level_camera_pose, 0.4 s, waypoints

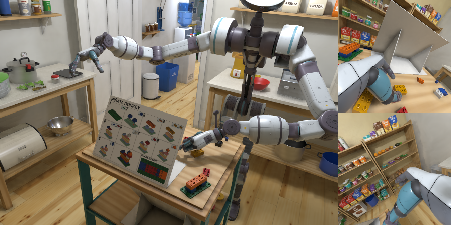R -412 427 1278, 27 59 -76, -94 0 -33, 119, tips 21 -14 152, 30 130 154, 6 130 155. L 110 711 1052, -69 57 45, 54 -1 84, 28, tips 22 -24 153, 22 -91 154, 9 -55 93. Base. Camera 1628, 3 45 89, 100 -6 0
R397607569527559424406500467119t500500500i500500500m500500500 L527678513431557545554499584028t500500500i500500500m500500500 B500500500

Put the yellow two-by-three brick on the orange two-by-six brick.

L523680516431557545554499584028t501500500
